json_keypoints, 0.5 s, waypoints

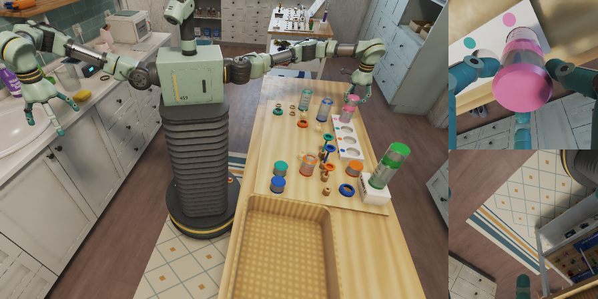R 321 -468 303, 0 0 -100, 0 100 0, 142, tips 0 -82 147, 71 41 147, -71 41 147. L 98 782 164, 0 0 -100, -96 28 0, 51, tips 0 33 146, 30 -17 146, -30 -18 146. Base. Camera 1047 31 780, -73 8 -68, 12 99 0
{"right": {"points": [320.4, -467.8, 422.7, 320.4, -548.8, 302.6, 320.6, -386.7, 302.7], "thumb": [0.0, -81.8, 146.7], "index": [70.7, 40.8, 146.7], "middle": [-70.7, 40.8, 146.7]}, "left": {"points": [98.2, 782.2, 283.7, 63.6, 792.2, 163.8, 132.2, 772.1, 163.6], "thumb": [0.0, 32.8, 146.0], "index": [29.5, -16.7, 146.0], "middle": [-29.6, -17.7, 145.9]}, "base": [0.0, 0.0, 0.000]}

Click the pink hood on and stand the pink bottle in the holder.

{"right": {"points": [320.3, -468.2, 422.5, 320.5, -549.2, 302.5, 320.6, -387.1, 302.5]}, "left": {"points": [97.7, 781.6, 279.4, 61.7, 792.1, 159.5, 133.3, 771.1, 159.4], "thumb": [0.0, 35.7, 146.1], "index": [31.2, -17.9, 146.0], "middle": [-31.4, -18.9, 146.0]}, "base": [0.0, -0.1, -0.001]}
